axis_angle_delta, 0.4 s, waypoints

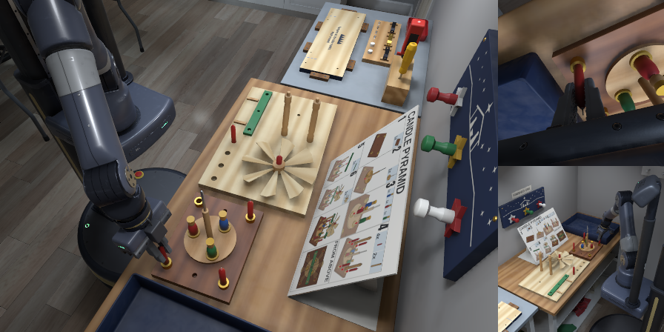R 479 -266 82, 26 2 -96, -8 100 0, 13. Base. Camera 811 -456 774, -33 55 -77, 86 51 0

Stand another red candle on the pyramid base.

position: 0.0 0.1 -1.0; rotation: 0.57 0.82 0.06 0.2; gripper: 0.7
base: 0.0 0.0 0.0
